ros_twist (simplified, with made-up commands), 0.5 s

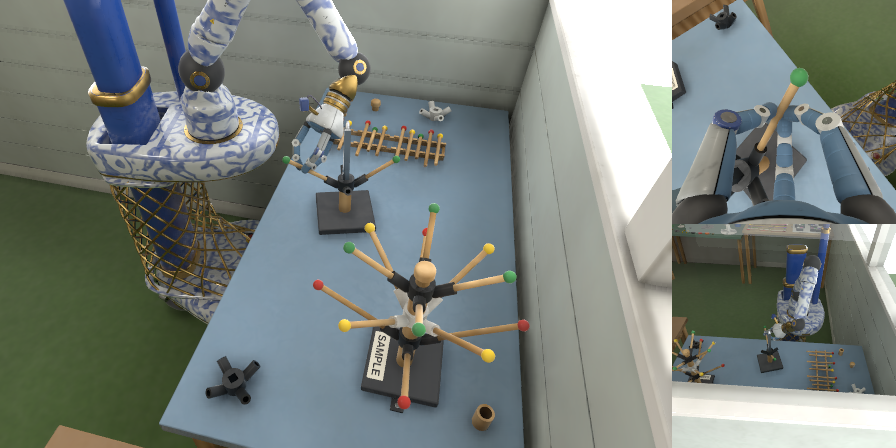R 343 -232 153, -41 -64 -65, -39 76 -51, 4, tips 0 -17 146, 7 3 145, -4 3 144. Base. Camera 469 -1070 819, -4 70 -71, 100 7 1

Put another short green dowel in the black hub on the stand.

twist: {linear: {x: 0.003, y: -0.001, z: -0.003}, angular: {x: -0.40, y: -0.05, z: 0.27}}
gripper: {position: 0.001}
thumb: {thumb_x: 0.000, thumb_y: 0.000, thumb_z: 0.000}
index: {index_x: 0.001, index_y: 0.000, index_z: 0.002}
middle: {middle_x: 0.000, middle_y: 0.000, middle_z: 0.000}
cmd_vel: {linear: {x: 0.000, y: 0.000}, angular: {z: 0.000}}
